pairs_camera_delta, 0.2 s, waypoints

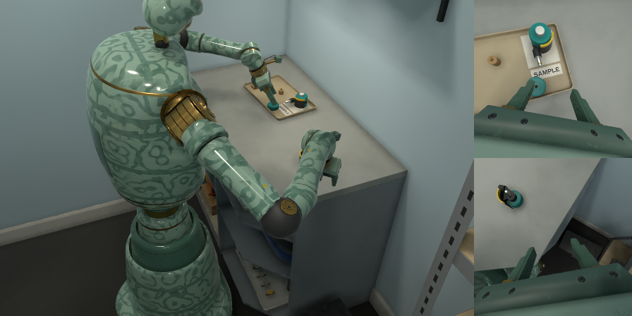R 261 63 1367, 20 47 86, 90 25 -35, 69. L 148 -247 1790, 47 70 54, -2 62 -78, 71. Base. Camera 1790, -2 -78 -63

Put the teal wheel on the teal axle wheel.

R: position x=+0 y=+0 z=+0 | L: position x=-8 y=-15 z=+24 rotation rx=+0.3 ry=-5.5 rz=-4.4 | base forward=+0 left=+0 turn_left=+0.0
